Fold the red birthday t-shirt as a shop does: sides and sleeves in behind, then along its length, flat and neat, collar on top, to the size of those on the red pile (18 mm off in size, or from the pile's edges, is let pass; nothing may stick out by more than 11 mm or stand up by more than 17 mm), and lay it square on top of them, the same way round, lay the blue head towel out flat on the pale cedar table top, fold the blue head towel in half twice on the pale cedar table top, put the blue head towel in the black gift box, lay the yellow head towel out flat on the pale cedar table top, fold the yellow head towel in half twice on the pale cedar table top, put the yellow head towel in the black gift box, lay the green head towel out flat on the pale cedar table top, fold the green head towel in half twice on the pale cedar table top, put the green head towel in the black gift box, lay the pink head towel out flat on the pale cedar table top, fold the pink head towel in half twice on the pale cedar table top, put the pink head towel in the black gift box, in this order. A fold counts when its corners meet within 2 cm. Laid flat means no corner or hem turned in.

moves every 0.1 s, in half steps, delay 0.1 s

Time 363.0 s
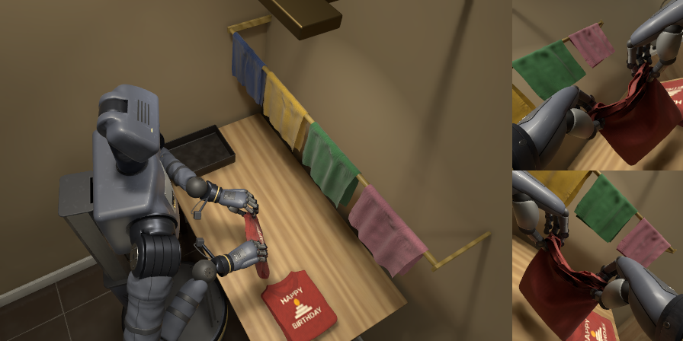C555 R514805376551582526573443537005t516539623i521559625m504559625r487554622l473555609e434783284 L509805411556582487421558519003t516460622i521442625m503442625r488447622l473445609e410797484

B500500421
L500498500 B500500423
R499500502500502500500 B500500426
B500500432
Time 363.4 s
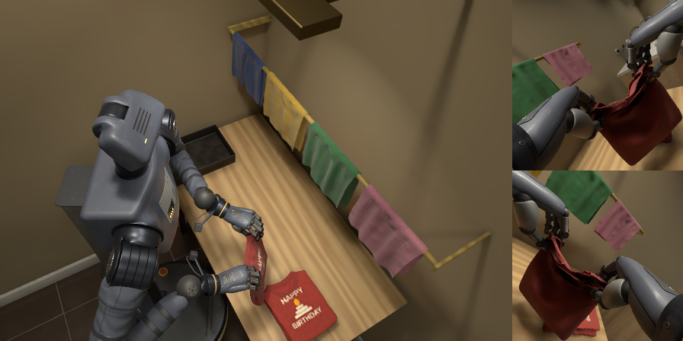C555 R508805354556582514579443520005t515539623i521559625m504559625r487554622l473555609e409783283 L512805389552582475427558537003t517460622i521442625m503442625r488447622l473445609e433797483

Lt500489496 B500500439
Rr500499500 B500500447
B500500456
B500500467
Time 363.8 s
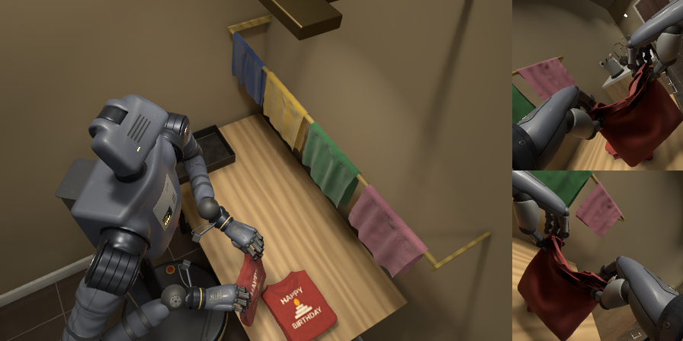C555 R500805337557582503582443504005t515539623i521559625m504559625r487554622l473555609e386784288 L510805371546582465435558550003t517460622i521442625m503442625r488447622l473445609e453797477

L499500502 B500500478
R501498503 L501500503e505498503 B500500490
R501498503500498500500 L501500503e505496503
L501500503e502498501
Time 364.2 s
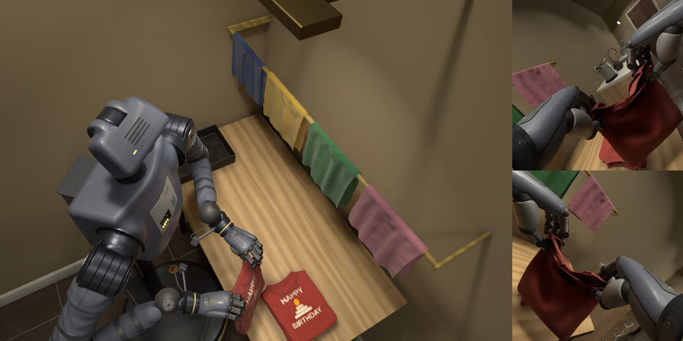C555 R497805334557582501582443500005t515539623i521559625m504559625r487553622l473555609e382784290 L509805367545582463437558553003t517460622i521442625m503442625r488447622l473445609e457797476

hold
hold
hold
hold
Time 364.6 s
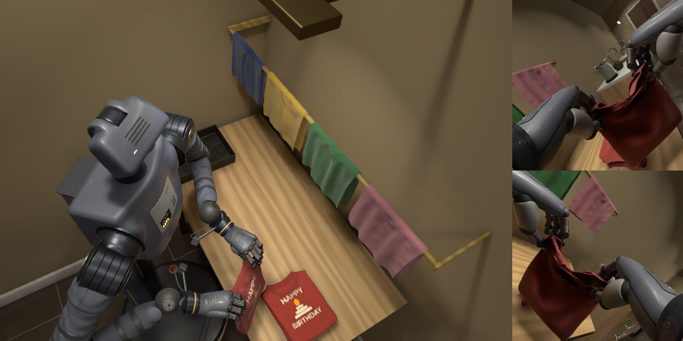C555 R498805334557582501582443501005t515539623i521559625m504559625r487553622l473555609e382784289 L509805368545582463437558552003t517460622i521442625m503442625r488447622l473445609e457796476

hold
hold
hold
R506500501500502500500 L507500499500502500500
